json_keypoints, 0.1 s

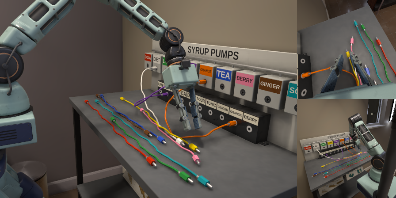R 525 -287 941, -2 -51 -86, -100 5 -1, 27. Base. Camera 47 -869 1221, 47 84 -27, 88 -48 2
{"arm": {"points": [528.0, -225.8, 1044.3, 548.7, -288.0, 941.1, 502.1, -285.6, 940.8]}, "base": [0.0, 0.0, 0.000]}

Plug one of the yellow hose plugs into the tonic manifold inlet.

{"arm": {"points": [526.6, -229.9, 1042.2, 545.1, -290.0, 938.0, 504.4, -288.5, 937.9]}, "base": [0.2, 0.0, 0.000]}
